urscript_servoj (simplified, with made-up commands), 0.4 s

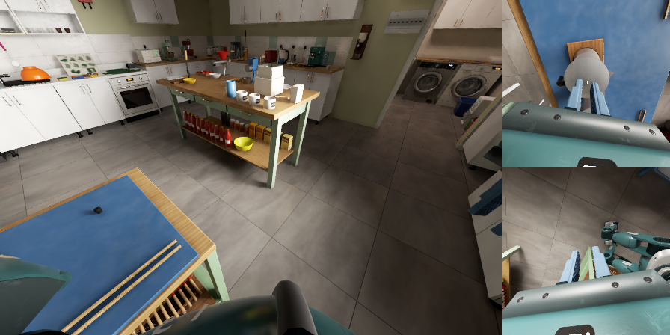R joints 0 134 10 121 -47 76 113, 331 -317 1092, -1 0 -100, -99 -11 1, 25. L joints 58 129 -67 81 -71 90 -94, 104 704 1044, -1 0 -100, -76 -65 0, 16. Torso joints 370. Base. Head 11 39. Camera 114 16 1310, 77 15 -62, 19 -98 0
right: servoj([-0.0041, 2.3319, 0.1790, 2.1129, -0.8167, 1.3281, 1.9743])
right: rq_move(198)
left: servoj([1.0112, 2.2467, -1.1760, 1.4160, -1.2344, 1.5698, -1.6325])
left: rq_move(217)
set_torso([0.370])
set_base([0.000, 0.000, 0.0000])
set_head([0.1878, 0.6725])

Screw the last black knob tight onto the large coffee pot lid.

right: servoj([-0.0037, 2.3328, 0.1803, 2.1112, -0.8149, 1.3301, 1.9736])
left: servoj([0.9007, 2.1836, -1.0515, 1.4642, -1.2084, 1.5690, -1.1236])
left: rq_move(175)
set_torso([0.369])
